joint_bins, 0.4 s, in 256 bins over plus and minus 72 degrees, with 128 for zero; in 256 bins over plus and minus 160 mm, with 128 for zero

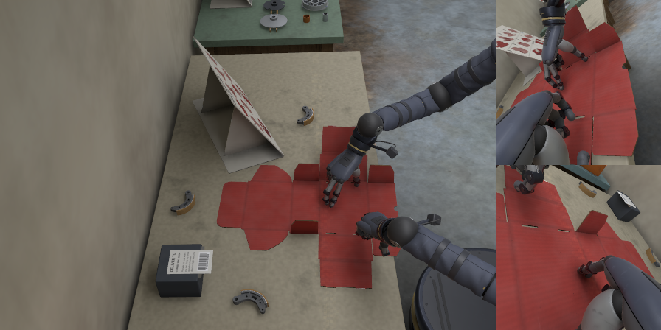R joints 31 19 -43 92 35 -64 -2, 548 -37 15, 3 1 -100, 72 69 3, 96, tips 15 -12 123, 23 104 125, 6 107 125, -10 40 66, -21 39 60. L joints 25 47 -38 105 75 -57 -35, 475 166 43, 5 -9 -99, -40 91 -11, 30, tips 16 -16 107, 16 -78 108, 6 -43 74, -10 -40 66, -21 -39 60. Torso joints 699. Base. Camera 666 1131 1251, 10 -72 -69, -100 -7 -7

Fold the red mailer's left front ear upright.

128 128 128 128 128 128 128 234 128 128 128 128 128 128 127 127 128 128 128 128 128 128 128 123 129 128 128 127 132 125 78 128 128 128 128 128 128 128 128 128 128 128 128 128 128 128 128 128 128 128
